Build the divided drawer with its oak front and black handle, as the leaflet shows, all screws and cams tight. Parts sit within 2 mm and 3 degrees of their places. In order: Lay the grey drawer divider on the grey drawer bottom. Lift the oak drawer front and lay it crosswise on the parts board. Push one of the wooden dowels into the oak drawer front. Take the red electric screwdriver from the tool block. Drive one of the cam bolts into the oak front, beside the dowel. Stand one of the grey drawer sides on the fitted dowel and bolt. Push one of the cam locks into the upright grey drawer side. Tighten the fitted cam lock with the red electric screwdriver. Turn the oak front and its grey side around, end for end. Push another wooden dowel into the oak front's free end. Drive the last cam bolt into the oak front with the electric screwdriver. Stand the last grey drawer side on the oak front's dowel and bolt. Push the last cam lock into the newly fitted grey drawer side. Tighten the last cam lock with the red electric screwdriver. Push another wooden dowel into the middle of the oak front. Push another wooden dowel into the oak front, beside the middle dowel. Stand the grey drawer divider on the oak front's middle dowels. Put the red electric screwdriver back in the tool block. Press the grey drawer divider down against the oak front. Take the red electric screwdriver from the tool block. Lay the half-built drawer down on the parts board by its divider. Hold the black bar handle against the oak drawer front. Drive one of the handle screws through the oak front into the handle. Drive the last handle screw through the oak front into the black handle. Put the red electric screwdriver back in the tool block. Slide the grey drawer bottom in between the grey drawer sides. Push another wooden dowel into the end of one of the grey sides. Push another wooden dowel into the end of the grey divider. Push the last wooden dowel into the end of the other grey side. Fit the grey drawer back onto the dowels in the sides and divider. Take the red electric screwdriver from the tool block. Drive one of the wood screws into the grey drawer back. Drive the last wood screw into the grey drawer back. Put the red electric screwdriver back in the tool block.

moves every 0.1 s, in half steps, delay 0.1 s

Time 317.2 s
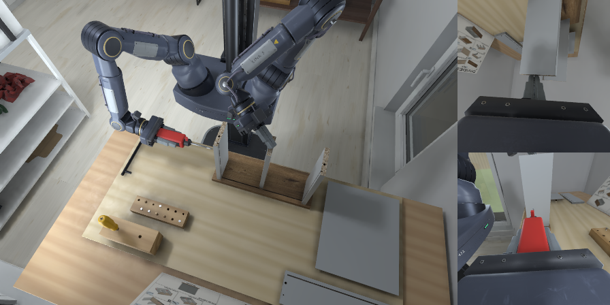C559 R451718390594517471471498404042e406632423 L534679357558552437573502569000e560605419

hold
hold
L506502502
L506502505
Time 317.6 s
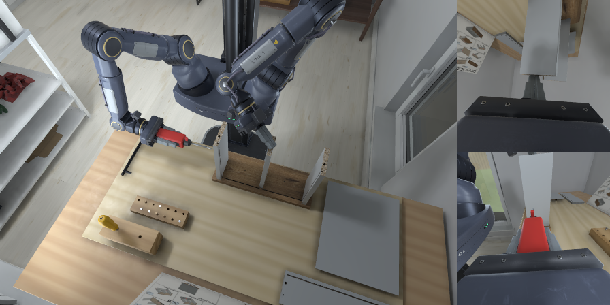C559 R451718390594517471471498404042e406632422 L534679357558552437573502569000e560605419

hold
L506502505503498500500
hold
hold
